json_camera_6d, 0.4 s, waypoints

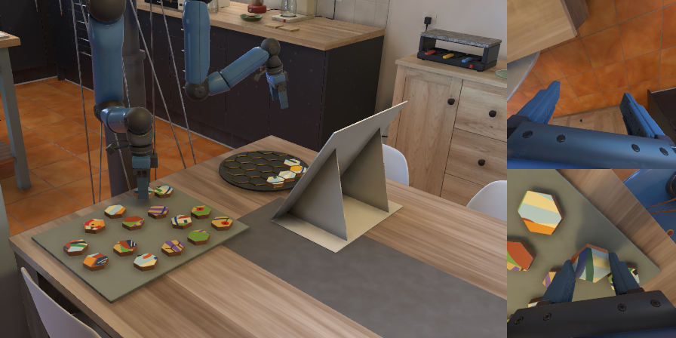R -328 63 1636, -2 90 43, -14 -43 89, 53. L 107 -274 2200, 19 86 48, -29 -42 86, 94. Base. Camera 1568, 3 -90 -43
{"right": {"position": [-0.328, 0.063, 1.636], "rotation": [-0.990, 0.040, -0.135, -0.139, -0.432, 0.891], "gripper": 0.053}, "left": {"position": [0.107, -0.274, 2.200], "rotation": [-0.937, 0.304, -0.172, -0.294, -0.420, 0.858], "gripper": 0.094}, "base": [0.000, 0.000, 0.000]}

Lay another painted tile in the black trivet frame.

{"right": {"position": [-0.185, 0.020, 1.696], "rotation": [-0.982, -0.100, 0.159, 0.186, -0.419, 0.889], "gripper": 0.043}, "left": {"position": [0.107, -0.274, 2.200], "rotation": [-0.937, 0.304, -0.172, -0.294, -0.420, 0.859], "gripper": 0.094}, "base": [0.000, 0.000, 0.000]}
